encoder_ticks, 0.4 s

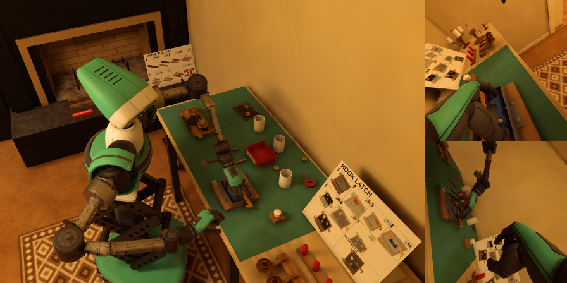R joints 103 113 -108 126 164 -26 -122, 444 -318 184, 74 20 -65, 25 81 53, 20, tips 15 22 124, 15 71 125, 6 43 74, -10 40 66, -21 40 59. L joints 106 26 -117 101 76 -31 27, 488 -44 37, -1 0 -100, -56 83 1, 73, tips 15 -2 124, 24 -91 125, 6 -88 125, -10 -42 61, -22 -39 55. Torso joints 231. Base. Camera 482 -1171 1389, -5 74 -68, 100 4 -3
3224,3334,819,3485,3914,1750,658,20,15,22,124,15,71,125,6,43,74,-10,40,66,-21,40,59,3258,2349,720,3194,2918,1690,2360,73,15,-2,124,24,-91,125,6,-88,125,-10,-42,61,-22,-39,55,231,0,0,2048

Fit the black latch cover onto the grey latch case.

3224,3334,820,3485,3914,1749,658,21,15,22,124,15,72,125,6,43,73,-10,40,66,-22,40,59,3270,2355,729,3201,2937,1678,2349,75,15,-2,124,24,-90,125,6,-93,125,-10,-41,66,-21,-39,58,231,0,0,2048
